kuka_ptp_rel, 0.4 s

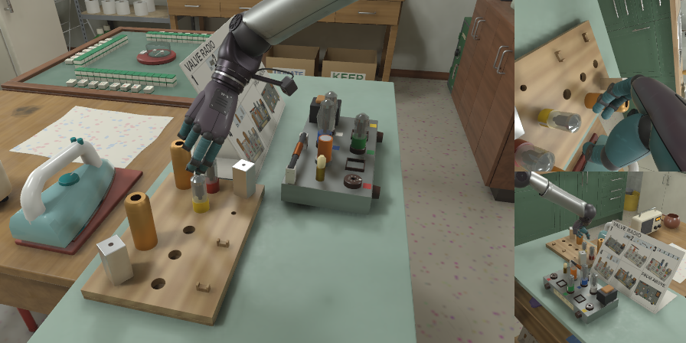R joints 9 68 -15 55 -117 -64 22, 734 -61 140, 51 -1 -86, -15 98 -10, 39, tips 15 20 125, 23 74 125, 6 74 125, -10 40 67, -22 39 59. Torso joints 754. Base. Camera 476 513 525, 21 -80 -56, -97 -24 -1

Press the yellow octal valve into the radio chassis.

PTP_REL {A1 0.11, A2 0.63, A3 0.04, A4 -0.75, A5 -0.04, A6 -0.35, A7 -0.38}
GRIP(39.6)
